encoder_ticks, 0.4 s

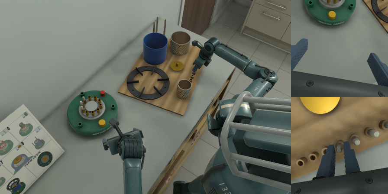R joints 104 135 -100 94 82 -76 -8, 111 -698 57, 21 -13 -97, -54 -84 -1, 16. L joints 103 12 -86 94 -91 57 -159, 462 -142 260, 27 -59 -76, -91 -42 1, 110. Torso joints 378. Base. Camera 358 297 1127, 2 -59 -81, -100 -6 2
3233,3586,908,3117,2985,1178,1958,16,3216,2185,1073,3117,1016,2701,245,110,378,0,0,2048

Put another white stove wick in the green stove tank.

3233,3586,904,3117,2984,1181,1957,0,3216,2185,1073,3117,1016,2701,245,110,378,0,0,2048
